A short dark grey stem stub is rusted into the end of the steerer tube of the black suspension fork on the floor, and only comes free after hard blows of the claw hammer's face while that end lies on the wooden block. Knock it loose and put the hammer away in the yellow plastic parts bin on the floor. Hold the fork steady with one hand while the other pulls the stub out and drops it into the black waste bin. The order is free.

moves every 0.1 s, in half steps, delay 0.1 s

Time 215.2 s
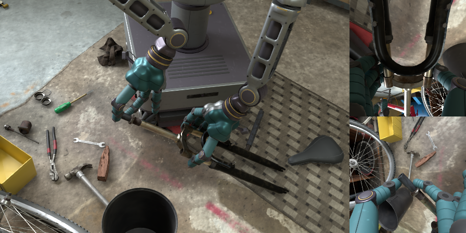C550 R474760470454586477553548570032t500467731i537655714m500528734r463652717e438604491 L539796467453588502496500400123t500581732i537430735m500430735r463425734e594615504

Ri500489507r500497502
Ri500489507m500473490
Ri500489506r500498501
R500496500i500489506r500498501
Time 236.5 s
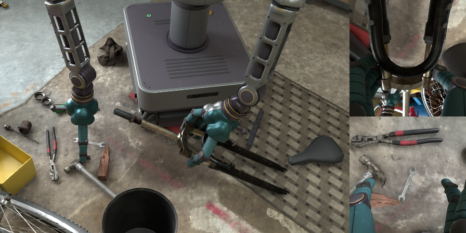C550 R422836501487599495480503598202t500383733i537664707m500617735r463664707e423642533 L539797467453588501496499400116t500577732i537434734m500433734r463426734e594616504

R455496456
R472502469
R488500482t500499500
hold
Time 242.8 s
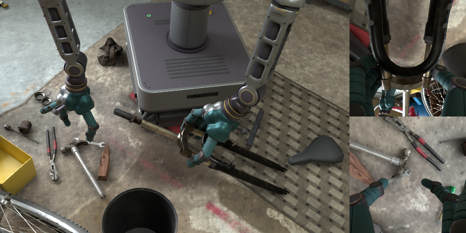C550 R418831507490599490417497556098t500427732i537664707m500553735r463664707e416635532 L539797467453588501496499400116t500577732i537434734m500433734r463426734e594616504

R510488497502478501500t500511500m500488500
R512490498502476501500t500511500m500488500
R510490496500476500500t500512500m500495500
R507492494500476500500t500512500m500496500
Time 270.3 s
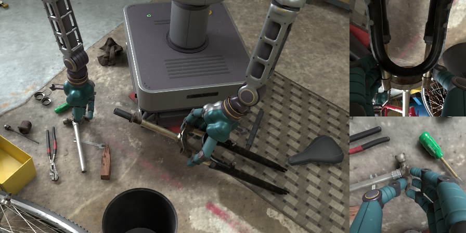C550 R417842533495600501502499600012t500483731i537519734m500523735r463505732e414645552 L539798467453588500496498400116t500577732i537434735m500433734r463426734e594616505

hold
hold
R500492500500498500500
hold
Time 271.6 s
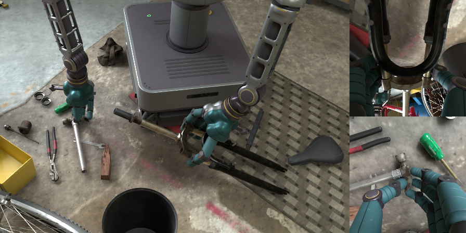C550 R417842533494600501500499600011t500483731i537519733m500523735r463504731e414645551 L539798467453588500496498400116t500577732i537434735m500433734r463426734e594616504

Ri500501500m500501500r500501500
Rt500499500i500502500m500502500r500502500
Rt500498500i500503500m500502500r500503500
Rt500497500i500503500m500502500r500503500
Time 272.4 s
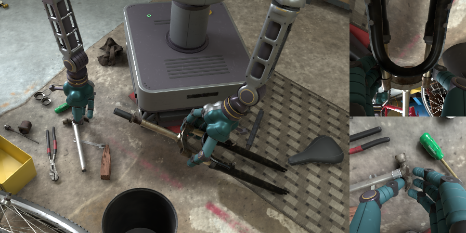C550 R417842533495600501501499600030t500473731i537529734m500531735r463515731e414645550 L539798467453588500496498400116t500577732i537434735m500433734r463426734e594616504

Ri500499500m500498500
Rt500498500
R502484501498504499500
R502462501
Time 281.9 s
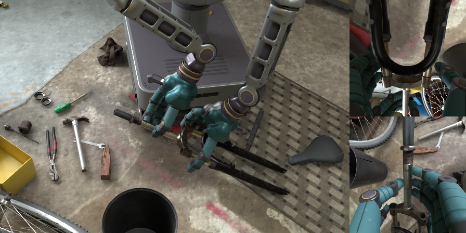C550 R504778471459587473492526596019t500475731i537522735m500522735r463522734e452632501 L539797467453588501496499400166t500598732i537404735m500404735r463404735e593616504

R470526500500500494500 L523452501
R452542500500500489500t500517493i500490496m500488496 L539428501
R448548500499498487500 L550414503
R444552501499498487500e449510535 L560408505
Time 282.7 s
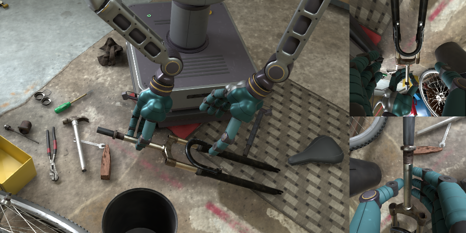C550 R487800470473592472495528596019t500475731i537523735m500522735r463522734e440636511 L557770468454589499497497400166t500599732i537404735m500404735r463404735e615588497

R451556499499500487500 L556444512
R454558501500498485500 L543456511
R454558501500498485500 L533466509
R458560502499498487500 L517480505
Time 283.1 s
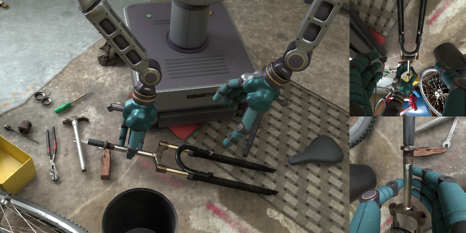C550 R478814469482594472497528596019t500475731i537523735m500522735r463522734e435640518 L567759470454589499497498400166t500599732i537404735m500404735r463404735e624576498

R461558501499498487500
R471554503499498487500
R477548504500500489500
R488536504499500493500 L501496503
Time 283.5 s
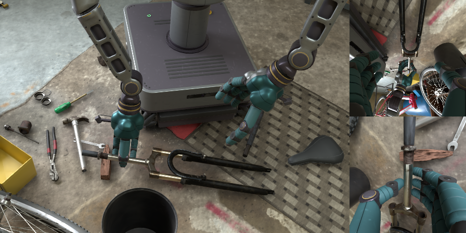C550 R471829468492596471499529596019t500475731i537523735m500523735r463522734e436646525 L569758470453589501496499400166t500599732i537404735m500404735r463404735e625574498

R493522501500500496500
R497504503
hold
R501488503499500502500
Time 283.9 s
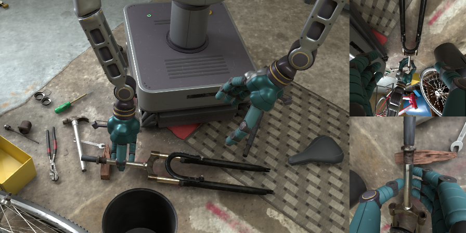C550 R470835468496596471500529596019t500475731i537523735m500523735r463522734e440650528 L569758470453589501496499400166t500599732i537404735m500404735r463404735e624574497

hold
hold
R499492502
R497498503500500500500
R497502503501500498500e512500492
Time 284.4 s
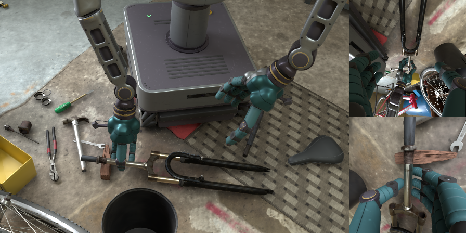C550 R470835468496596471500529596019t500475731i537523735m500523735r463522734e440651528 L569758470453588501496499400166t500599732i537404735m500404735r463404735e624574497

R494504504e519496480
R497500501498500499500e523490470
R497498501500500500500e525488465
R497498501e527488466 L502496501
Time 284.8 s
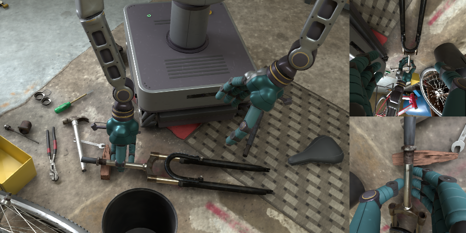C550 R469838469498596471501530596019t500475731i537523735m500523735r463522734e444651527 L569758470453589501496499400166t500599732i537404735m500404735r463404735e624574497

R497500503502500501500e531490465
R498500504e534492469
R498502504502500501500e536494471
Re531496478
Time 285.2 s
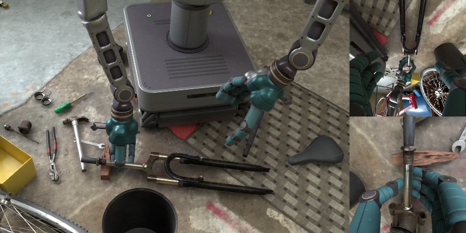C550 R469838468499595470501530595019t500475731i537522735m500522735r463522734e447649522 L569758470453588501496499400166t500599732i537404735m500404735r463404735e624574497

hold
hold
hold
R500496500500500500500
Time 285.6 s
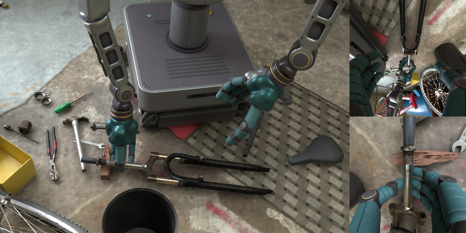C550 R469838468499595470501530595018t500475731i537522734m500522735r463522734e449648519 L569758470453588501496499400166t500599732i537404735m500404735r463404735e624574497

hold
hold
hold
R500496500500500500500
hold
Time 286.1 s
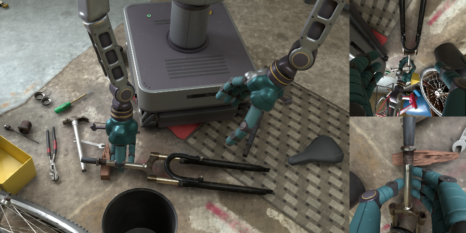C550 R469838468499595470501530595019t500475731i537522734m500522735r463522734e449648520 L569758470453588501496499400166t500599732i537404735m500404735r463404735e624574497

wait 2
Rt500512496i500493498m500492497r500493498
Rt500503499i500498499m500498499r500498499
Rt500499500i500501500m500501500r500501500
Rt500498500i500501500m500501500r500501500
Rt500498500i500501500m500501500r500501500
Rt500497500i500502500m500502500r500502500
Rt500493500i500507499m500508499r500507499
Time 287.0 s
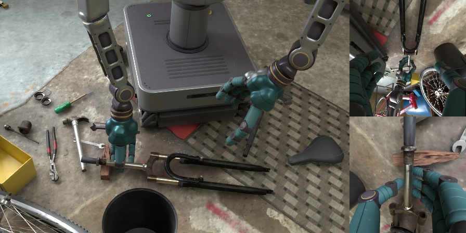C550 R469838468499595470502530595024t500473731i537525735m500525736r463525735e449648520 L569758470453588501496499400166t500599732i537404735m500404735r463404735e624574497

Rt500491501i500510500m500511499r500511500
Ri500508500m500508499r500508500
Ri500504500
hold
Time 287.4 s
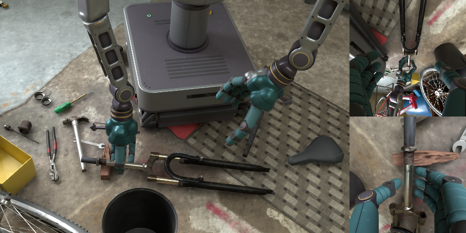C550 R469838468499595470501530595041t500465732i537534735m500534735r463534734e449648519 L569758470453588501496499400166t500599732i537404735m500404735r463404735e624574497

Rm500499500
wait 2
R500490506t500501500 L517500501496506494500t500497500i500503500m500503500r500502500
R498482510501500503500t500501500i500499500m500499500r500499500 L536506497492512488500t500491500i500509500m500509500r500508500
R500470511t500501500 L556510490486518481500t500488500i500512500m500512500r500511500
R501464509t500499500 L564514485483522478500i500512500m500512500r500511500
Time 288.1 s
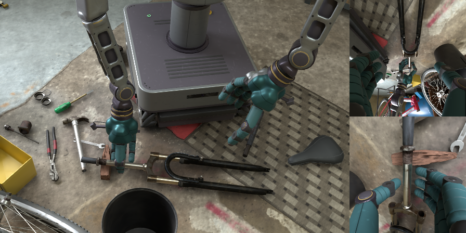C550 R469836469498596470501530596041t500465732i537534734m500534734r463534734e447647519 L572759470457590500492496400160t500596732i537407734m500407735r463406735e624573497

R499458513t500499500 L570514477481524477500t500493500i500512500m500512500r500511500
R497456514501502498500 L569512470482526475500t500495500i500512500m500512500r500511500
R494456515503504497500 L568508461480524475500t500495500i500512500m500512500r500512500
R489462515505506498500 L561504456478524476500t500493500i500512500m500512500r500512500
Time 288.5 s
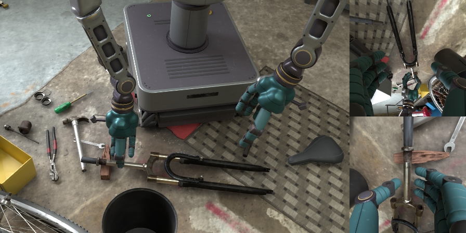C550 R469829472497596471502529596040t500464732i537533734m500533734r463533734e440640516 L587763465471595495474487404135t500586732i537423734m500423735r463420735e624572497

R482468517505510498500 L558500453477524478500t500491500i500512500m500512500r500512500
R477474519508512497500 L551494450476526479500t500490500i500512500m500512500r500512500
R473478519508514497500 L542490450475526481500t500490500i500512500m500512500r500512500
R472482516510516497500e493474480 L533488455476528484500t500490500i500512500m500512500r500512500
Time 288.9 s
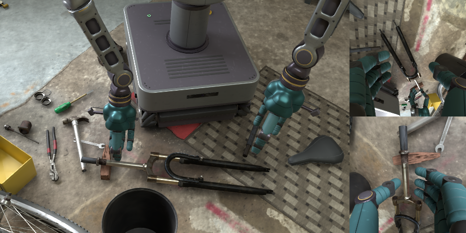C550 R466823475497597474508526596040t500464732i537533734m500533734r463533734e433634514 L599763455484597484454478414113t500578732i537437734m500437735r463434735e627572498

R472484521510518497500e498476480 L526486459477530486500t500490500i500512500m500512500r500512500
R472482516510518497500 L522482457479530489500t500488500i500512500m500512500r500512500
R471482518510518497500 L517480457479532489500t500488500i500512500m500512500r500512500
R469482518510516497500 L512480460479532489500t500488500i500512500m500512500r500512500
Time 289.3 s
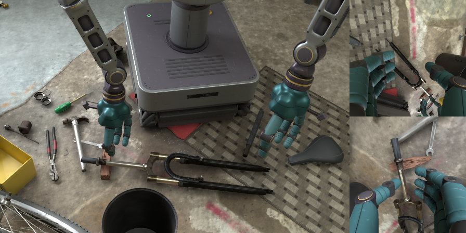C550 R460820479497598480520520596040t500464732i537533734m500533734r463533734e430629512 L605761445489595472434472430087t500567732i537451735m500451735r463449735e633572501

R470484520510516497500 L503478462478532491500t500488500i500512500m500512500r500513500
R471482518510516497500 L500476463477532493500t500488500i500505500m500505500r500505500
R471482518510518497500 L493474465478532495500t500488500i500504500m500504500r500506500
R472482521510516497500 L488474467477534497500t500488500i500502500m500502500r500504500
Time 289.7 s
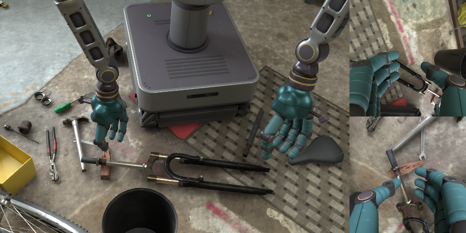C550 R454817483497599486532514594040t500464732i537533734m500533734r463533734e427624510 L606757437489591461418470452060t500553732i537464734m500464735r463462735e640574504

R470484520510516497500 L482472471477534497500t500487500
R470484520510516497500 L478472476479534498500t500498500i500502500m500502500e550528536
R470488520510518497500 L470470479478534500500t500493498i500505499m500505499r500505499e549530538
R472490521510518497500 L466468482478534502500t500496500i500500501m500500501r500500499e555538544
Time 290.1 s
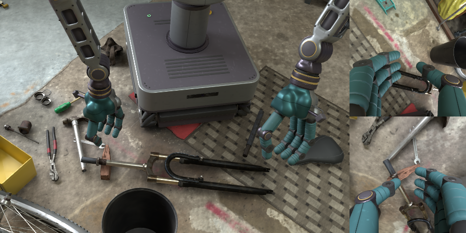C550 R449814487498600492544508590040t500464732i537533734m500533734r463533734e425620508 L603752430482586452408468478046t500540732i537466734m500466735r463466735e649576510

R472492521507518499500 L461470489480536502500t500494499i500501500m500501500r500502500e565544557
R473494524507516499500 L457468493481536503500t500500501i500498500m500498500r500498500e566552561
R472498525504516500500 L454466496481536505500t500500501e565558568
R472500521504518500500 L453462498477534508500e567570579
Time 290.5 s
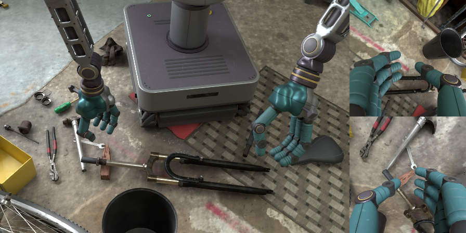C550 R443813491499600497555503584040t500464732i537533734m500533734r463533734e425617506 L595746426470580447405468506040t500536731i537468735m500468735r463468734e658581517

R472502525504518500500 L452458502475534509500t500499500e570582593
R474504522503518499500 L451454504475532509500e568600608
R472510527502518501500 L446450504474532511500
R472512525500520500500 L444446505473532513500
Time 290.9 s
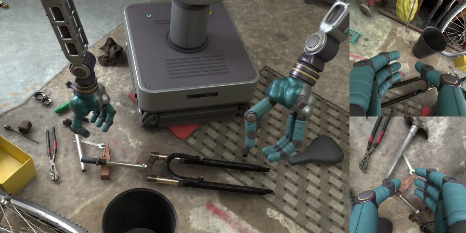C550 R437814496500600500565500576040t500464732i537533734m500533734r463533734e423617508 L585738426456571445411469533042t500537732i537466734m500467734r463466734e669591530

R474512526500520500500 L448444511472532515500e530654644
R472512525499518502500 L447442517472530515500e508666648
R472512525499518502500 L449442524472530515500e486662639
R472514525500518500500 L449440529473530517500e468646621
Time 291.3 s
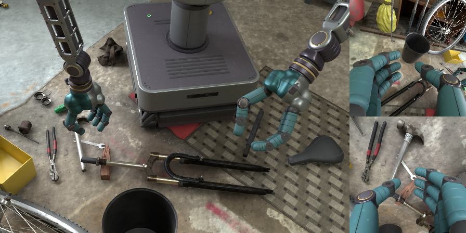C550 R431817501500600500575500566040t500464732i537533734m500533734r463533734e419620513 L573726427440558446422472557042t500537732i537466734m500467734r463466734e676612552

R470514525500520500500 L449438535475530520500
R473514524500520500500 L448438542475530520500e464588567
R473512528499518502500 L450436549475530520500e477552540
R472512525499518502500 L452434554476530521500e488524519
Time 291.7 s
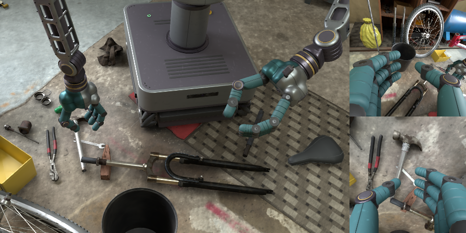C550 R426821506500600500584500555040t500464732i537533734m500533734r463533734e417624518 L563714434424544451439478576042t500537732i537466734m500467734r463466734e672632569

R473512524499518502500 L455432562478532521500e495508507
R476512521498516499500 L459432568478534521500e499500497
R479510520500514500500 L466432573478534521500e500496494
R479508520499514502500 L472432575480532522500e500498496
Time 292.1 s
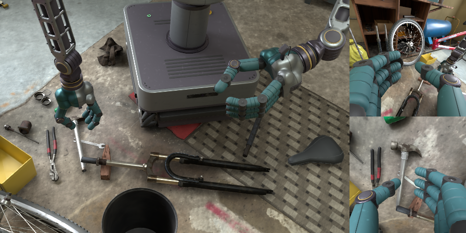C550 R420824510500600500590500544040t500464732i537533734m500533734r463533734e415627524 L554701445411527462458486590042t500537732i537466734m500467734r463466734e673633572

R483506515499514502500 L477434577484532524500
R482508518499512502500 L483436579485532522500e498498488
R487506512500510500500 L490444572487530521500e497494486
R488504514500508500500 L494450562490526520500
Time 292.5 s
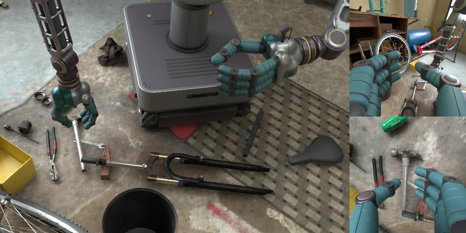C550 R416827514500600500594500535040t500464732i537533734m500533734r463533734e413629528 L550688461403512478478495597042t500537732i537466734m500467734r463466734e674632573

R488502508499506502500 L497460550491522516500
R490500509500506500500 L494468541493518512500
R496500505 L496480524
hold
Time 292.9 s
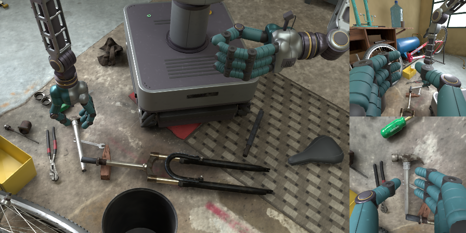C550 R414828516500600500595500530040t500464732i537533734m500533734r463533734e414631528 L549680471400502491491501600042t500537732i537466734m500467734r463466734e674631573

hold
R500494500499500502500
hold
hold
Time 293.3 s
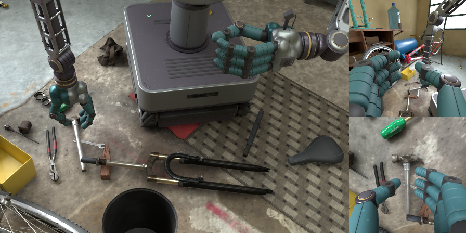C550 R414828516500600500596500529040t500464732i537533734m500533734r463533734e414631528 L549679472400500493493500600042t500537732i537466734m500467734r463466734e674632572

hold
R499520502499500502500t500502500
R498544504499498502500t500504499i500498500m500498500r500498500
R500558506501498503500t500501500i500499500m500499500r500499500
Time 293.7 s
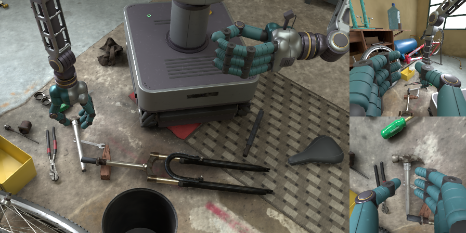C550 R413829516499600500596501529040t500464732i537533734m500533734r463533734e415632529 L549679473400500494494500600042t500537732i537466734m500467734r463466734e674632572

R496552500500498506500e608568479
R495542496e581558503
R496530498
R500516494
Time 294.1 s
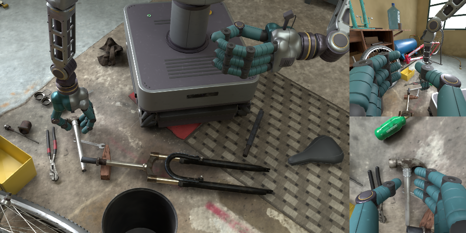C550 R413840517500600499595501530038t500466732i537532734m500532734r463532734e435644524 L548679473400500494494500600042t500537732i537466734m500467734r463466734e674632572

hold
hold
hold
hold
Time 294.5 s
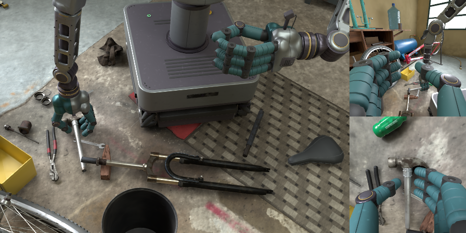C550 R413843516498600499595502530038t500466732i537532734m500532734r463532734e440648524 L549679473400500493493500600042t500537732i537466734m500467734r463466734e674632572

hold
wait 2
R498498504
hold
hold
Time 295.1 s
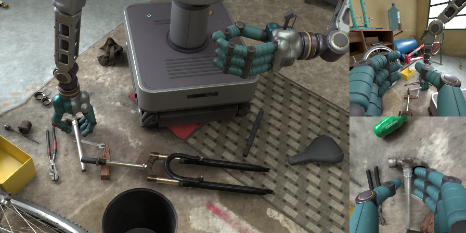C550 R413843516498600499595503530038t500466732i537532734m500532734r463532734e440648525 L549679473400500493493500600042t500537732i537466734m500467734r463466734e674632572

Ri500501501
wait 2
R501500503
R501502503
R500496500
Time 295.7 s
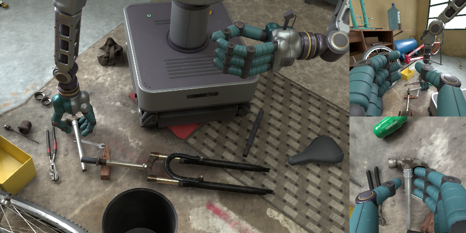C550 R413843516498600499595502530038t500466732i537531735m500532734r463532734e440648525 L549679473400500494494500600042t500537732i537466734m500467734r463466734e674632572

Ri500502500
R500496500i500503500
Ri500501500
hold
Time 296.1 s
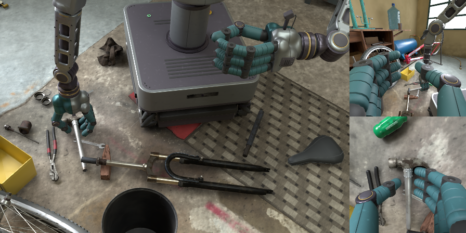C550 R413843516498600499595502530038t500466732i537532734m500532734r463532734e440648525 L549679473400500494494500600042t500537732i537466734m500467734r463466734e674632572

hold
Rt500501500i500500501
R503496499i500499500
R503496497499498497500t500504499i500498500m500498500r500498500
Rt500509497i500495498m500495499r500496499
R501496498500500500500t500513496i500493498m500493498r500493498
